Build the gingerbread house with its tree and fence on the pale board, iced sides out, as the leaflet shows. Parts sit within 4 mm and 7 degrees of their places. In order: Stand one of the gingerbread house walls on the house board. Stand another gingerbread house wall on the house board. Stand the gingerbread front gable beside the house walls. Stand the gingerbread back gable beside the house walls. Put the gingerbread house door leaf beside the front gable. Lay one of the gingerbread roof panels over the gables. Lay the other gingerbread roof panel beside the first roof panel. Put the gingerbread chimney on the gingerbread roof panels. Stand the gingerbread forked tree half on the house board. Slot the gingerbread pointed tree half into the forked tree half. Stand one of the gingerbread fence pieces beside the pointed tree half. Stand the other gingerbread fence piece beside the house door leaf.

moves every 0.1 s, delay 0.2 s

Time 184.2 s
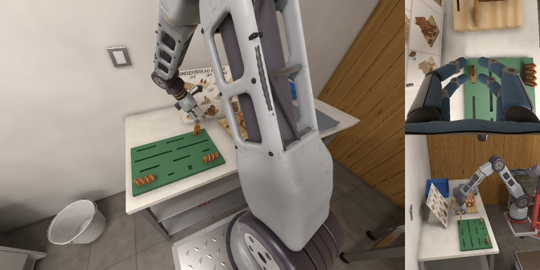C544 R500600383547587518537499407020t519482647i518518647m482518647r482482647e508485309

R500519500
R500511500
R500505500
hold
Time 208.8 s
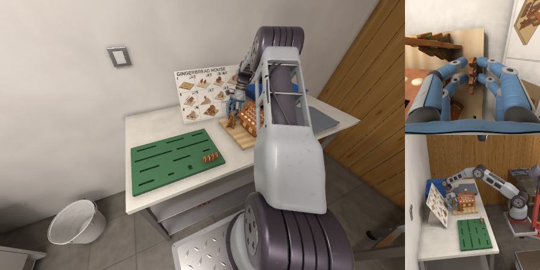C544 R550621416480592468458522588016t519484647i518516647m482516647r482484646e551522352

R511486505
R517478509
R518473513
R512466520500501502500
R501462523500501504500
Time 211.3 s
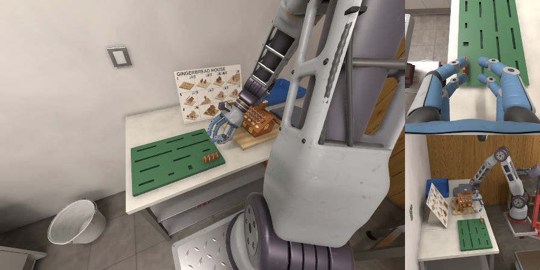C544 R516601345441576475462501593020t519482647i518518647m482518647r482482646e545477304

R498514494
R499505498500500500500
hold
hold
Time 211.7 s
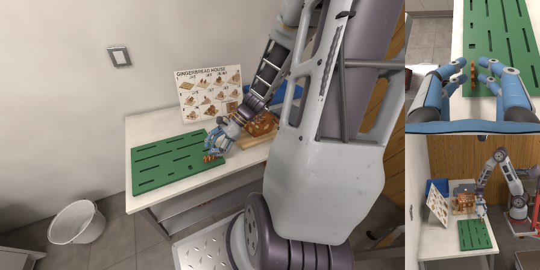C544 R513609338438575475463500593020t519482647i518518647m482518647r482482646e545479308

R499502501499500500500
R499504501
R499509501
R500513500
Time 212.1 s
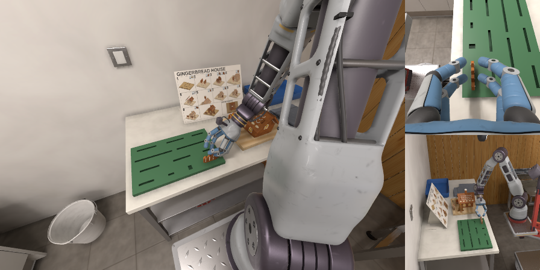C544 R513610338438575475463501593020t519482647i518518647m482518647r482482646e545479308

R500516500
R500516500
R500513500
R500509500
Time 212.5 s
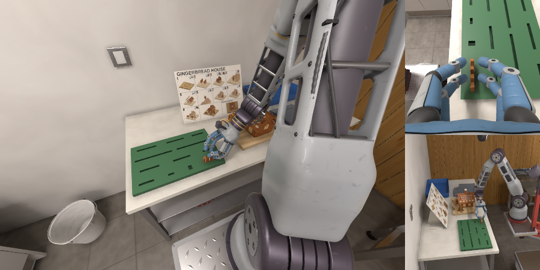C544 R513615338438574475463501593020t519482647i518518647m482518647r482482646e546482313

hold
R500502500
hold
hold
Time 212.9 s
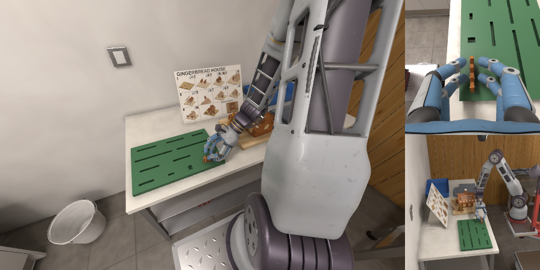C544 R513618338438574475463501593020t519482647i518518647m482518647r482482646e546484316

hold
Rt500504500i500496500m500496500r500503500
Rt500506500i500495500m500495500r500505500
Ri500495500m500495500
Rt500506500i500495500m500495500r500505500
Rt500506500i500495500m500495500r500505500
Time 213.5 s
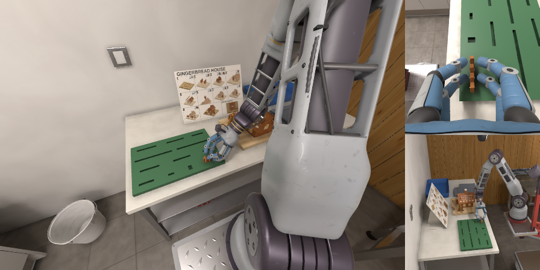C544 R513618338438575475463501593014t519485647i518515647m482516647r482484647e546484316

Rt500506500i500495500m500495500r500505500
Rt500505500i500495500m500495500r500505500
Ri500495500m500500499r500500499
Rt500503498i500496498m500495497r500505497
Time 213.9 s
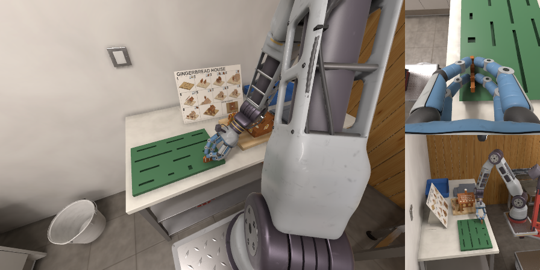C544 R513618338438575475463501593001t519493647i518510647m482511647r482489647e546484316

Rt500506496i500491495m500489495r500510495
Rt500503498i500496497m500493498r500506498
Rm500494498
Rr500506498
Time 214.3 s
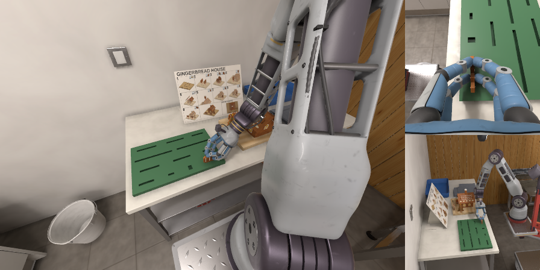C544 R513618338438575475463501593000t519495646i518507646m482510646r482490646e546484316

R500499500
R500493500
R500486500
R500477500503500500500
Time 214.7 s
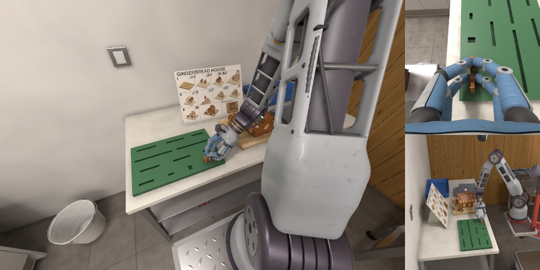C544 R513618338438575475463501593000t519495646i518508646m482510647r482489647e546484316

R501471500506500500500
R502463500510500499500
R503459503513501498500t500502499
R505453507516502498500
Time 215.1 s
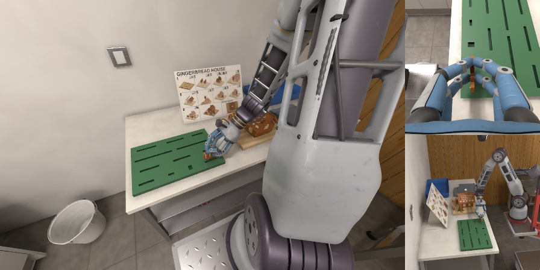C544 R513610338438576478463497593000t519495646i518508646m482510647r482489647e545479307

R508452510518504498500
R510456512517507497500
R511464513515511496500
R512471515513514497500
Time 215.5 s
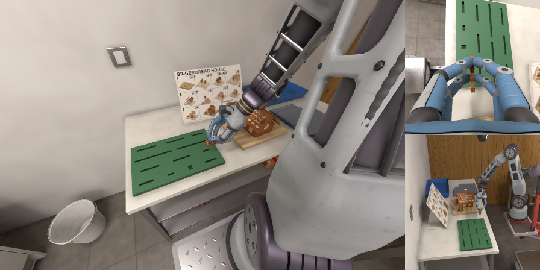C544 R515592341440580496465479591000t519495646i518508646m482510647r482489647e543470282

R512474516512516498500
R513478518511517498500i500497499
R514479519510518498500
R515481520509518499500
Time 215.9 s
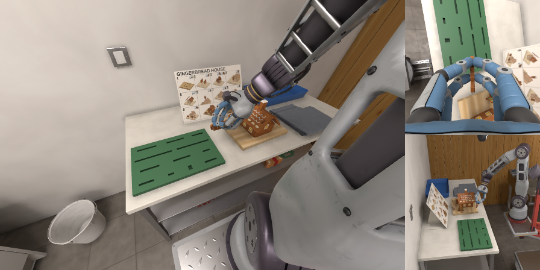C544 R520579348446581522481463591000t519495646i518508646m482510647r482489647e540467262

R515483521508518500500
R516485522507519500500
R517486523506519501500
R517487524506520501500
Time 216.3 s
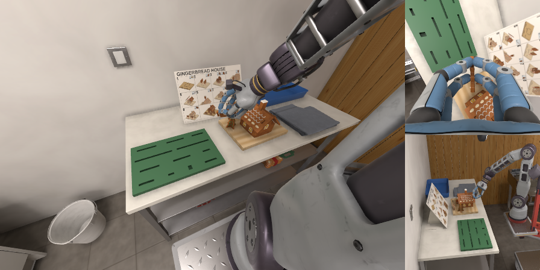C544 R526571357456578544502452587000t519495646i518508646m482510647r482489647e538467253

R517490525505520502500
R517491525505520502500
R518492526504519503500
R518493526504519503500
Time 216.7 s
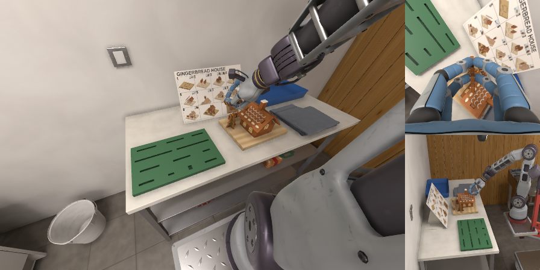C544 R533566367470574561526445580000t519495646i518508646m482510647r482489647e538468251

R518494526504520503500
R517495526503520503500
R517497526503520504500
R517498526503520504500i500496498
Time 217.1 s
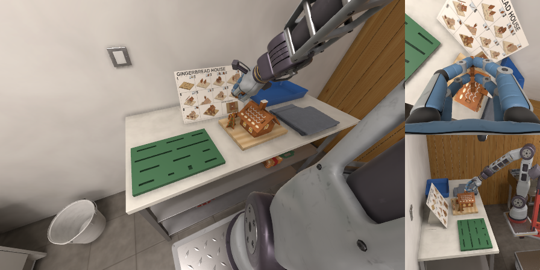C544 R541563377485569571548443566000t519495646i518508646m482510647r482489647e539467255

R517498526503520504500t500503499
R517499526502520503500
R517500526502520503500t500502499
R517501526502519503500
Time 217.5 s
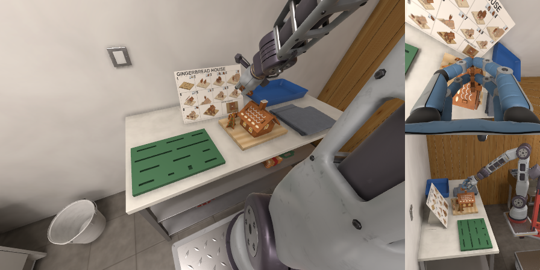C544 R549563388501566575567444548000t519495646i518508646m482510647r482489647e540467263

R517502526502519504500
R517503526503520504500
R516504526503520503500
R516505525503520503500
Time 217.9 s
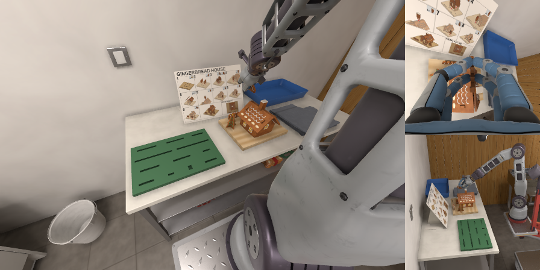C544 R557563398519565574580446527000t519495646i518508646m482510647r482489647e540468274

R516507525502520503500
R516508525502520502500
R516510525503520502500
R515511524503520502500
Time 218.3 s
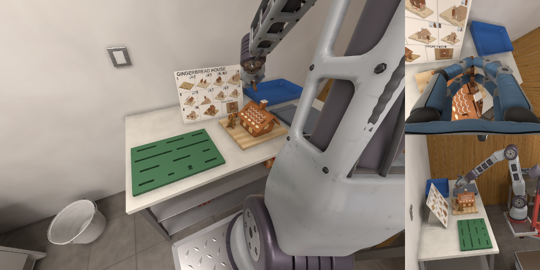C544 R564566408536563568587450501000t519495646i518508646m482510647r482489647e540471288

R515513524503519502500
R514515524503519502500
R515517523503520502500
R514519522503520502500
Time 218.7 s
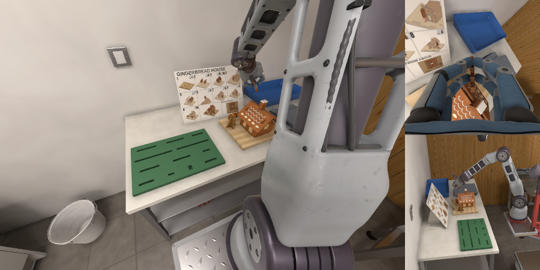C544 R571570418552563558585453475000t519495646i518508646m482510647r482489647e539477303

R513521521503520502500
R512523520503520502500
R511526519502520501500
R510529518502519501500
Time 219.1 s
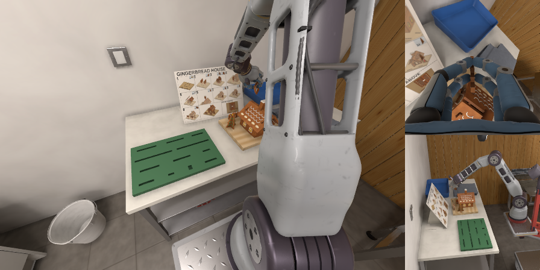C544 R577578426564562544576457451000t519495646i518508646m482510647r482489647e538486319

R509532516502519501500
R508535513502520501500
R506539510502520500500
R504540507501518500500
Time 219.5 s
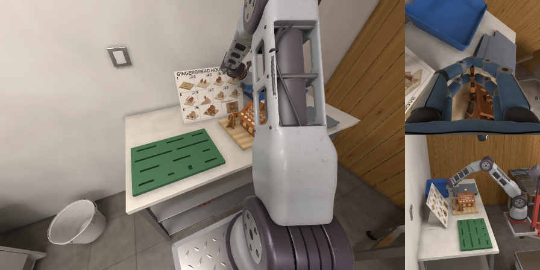C544 R582589433573563527560460431000t519495646i518508646m482510647r482489647e537499335

R502536505501516500500
R501522503
R500509501500504500500
hold
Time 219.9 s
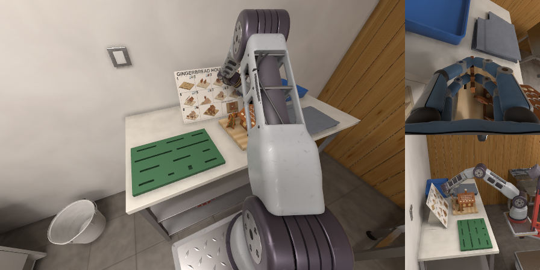C544 R584604435578563508540461417000t519495646i518508646m482510647r482489647e537516349

hold
hold
hold
R500510500500502500500
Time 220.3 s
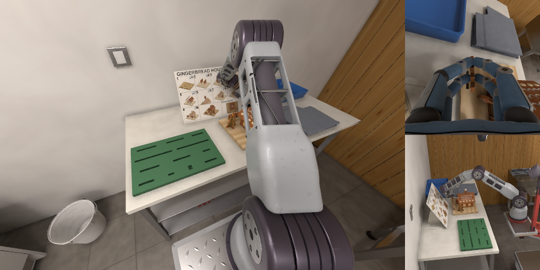C544 R584607436578563505537461416000t519495646i518508646m482510647r482489647e537519351

R500519501500504500500
R500517501
R500506500
hold
hold
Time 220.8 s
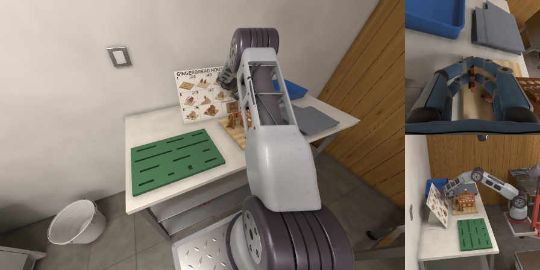C544 R584612436578562503534461414000t519495646i518508646m482510647r482489647e536523353

hold
R499503500501501499500
R499506499
R499508499
R500506499
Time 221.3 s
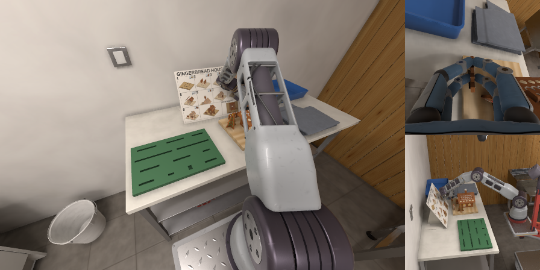C544 R584612436578562503534461414000t519495646i518508646m482510647r482489647e536523353

R499505501
R499503502
R499502503
R499501503501499500500
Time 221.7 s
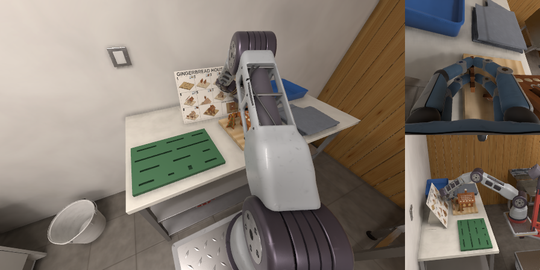C544 R584615435579562502533461414000t519495646i518508646m482510647r482489647e536525354

R499500500505499502500
R500499496510499504500
R501499492511499505500
R500501491510499505500
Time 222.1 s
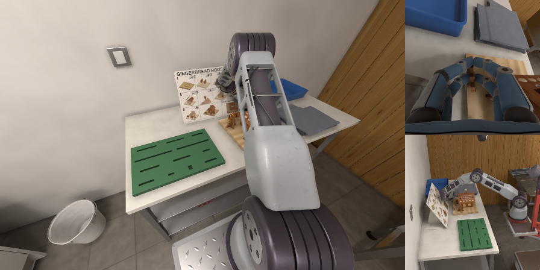C544 R583616436578562505534464413000t519495646i518508646m482510647r482489647e536525354

R500502491
R501502493502500503500
R503504496498500504500
R505504498497500506500
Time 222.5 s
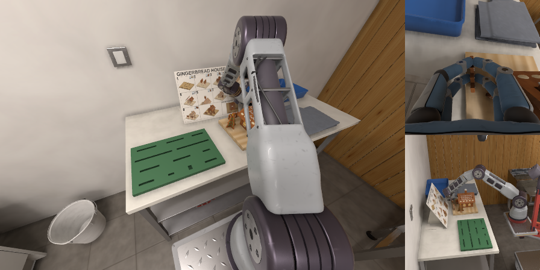C544 R583616433574565514537478410000t519495646i518508646m482510647r482489647e537517349

R504503500498500505500
hold
hold
hold
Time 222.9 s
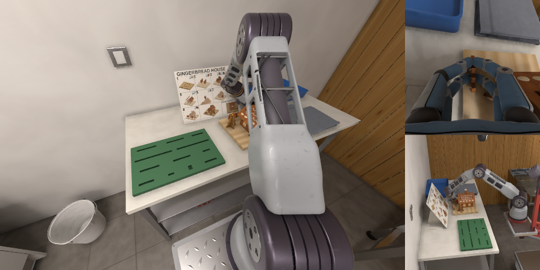C544 R584617432570570512538478410000t519495646i518508646m482510647r482489646e539516349

R501502501499500501500
R503503501498500503500
R504503501
R503502501
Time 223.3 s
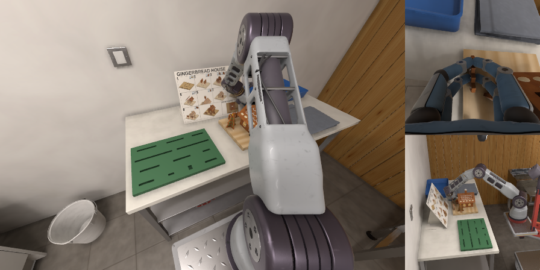C544 R585618432569571512538478410000t519495646i518508646m482510647r482489646e540516349

hold
hold
hold
hold
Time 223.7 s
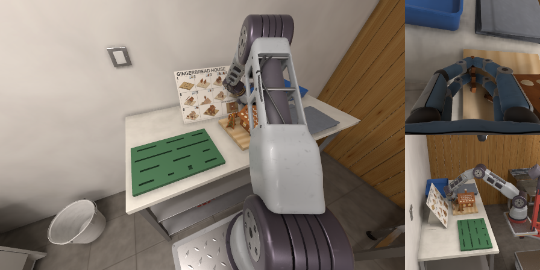C544 R585619433568573511539478410000t519495646i518508646m482510647r482490646e541517349

Ri500497499
Rt500499500i500500499m500497499r500503499
Rt500493500i500505500m500502499r500498500
Rt500490500i500508501m500505500r500495500
Rm500506499r500495500
Rm500504500r500496500
hold
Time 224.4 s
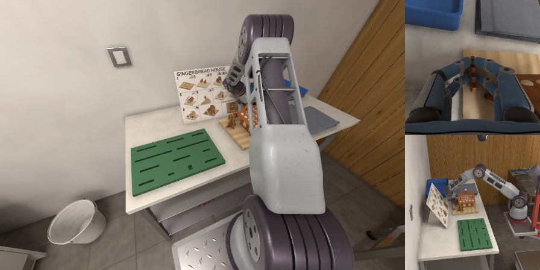C544 R585619433568573511539478410007t519489646i518512646m482512646r482488646e541516349

hold
hold
R495494498
R489488495
R484482492
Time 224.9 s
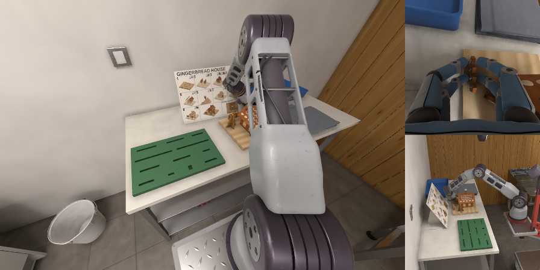C544 R585619433568573511539478410015t519484646i518516647m482516646r482484646e541517349

R481480493
R476476498
R473476504
R481483505
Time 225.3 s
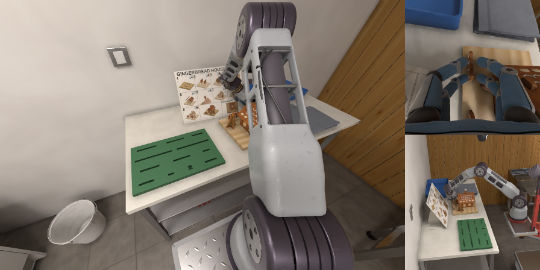C544 R579611430568573511539478410015t519484646i518516647m482516646r482484646e538512346

hold
hold
hold
hold
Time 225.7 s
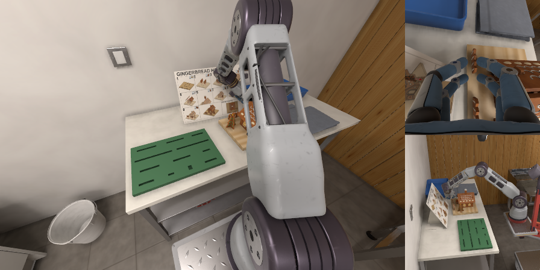C544 R573606432568573511539478410015t519484646i518516647m482516646r482484646e534509344

R487485500t500496500i500504500m500504500r500496500
R475469499t500492500i500508500m500507500r500493500
R470459495t500490500i500510500m500510500r500490500
R476463491t500489500i500511500m500511500r500489500
R481467489t500489500i500512500m500512500r500488500
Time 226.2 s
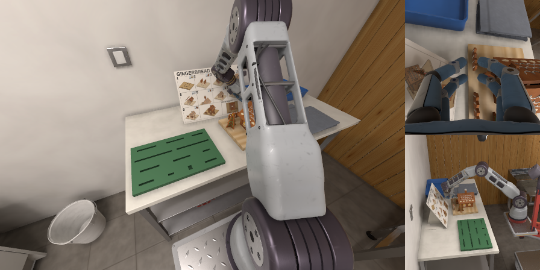C544 R568600432568573511539478411023t519481646i518519647m482519646r482481646e532507342

R484472489t500489500i500512500m500512500r500488500
R487477490t500492500i500509500m500509500r500491500
R489481492
R494489496
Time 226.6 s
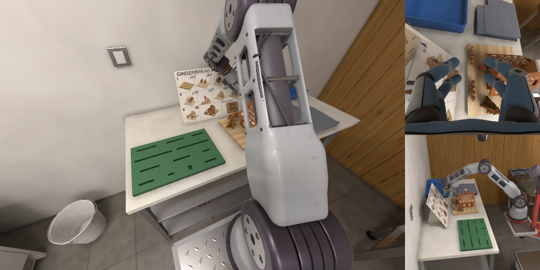C544 R559586428568573511539478411050t519467646i518533647m482532646r482467647e528500335

hold
hold
R500500500
hold
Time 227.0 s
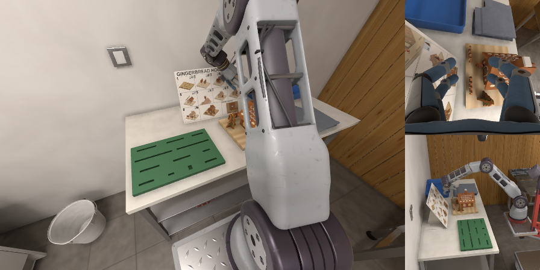C544 R556581426568573511539478411059t519462646i518537647m482537646r482462646e527497333

hold
hold
hold
hold
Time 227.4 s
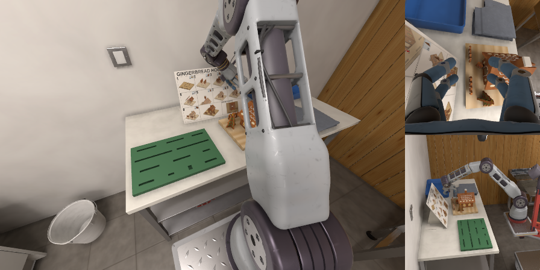C544 R556581426568573511539478410059t519462646i518538647m482537646r482462646e527497333

hold
hold
hold
hold
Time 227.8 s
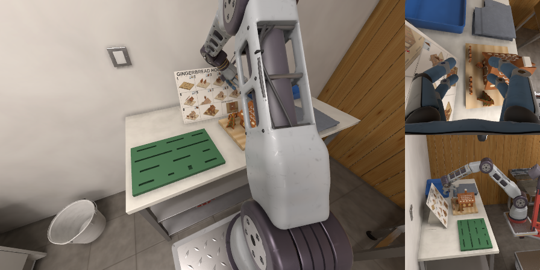C544 R556581426568573511539478410059t519462646i518538647m482537646r482462646e527497333

done
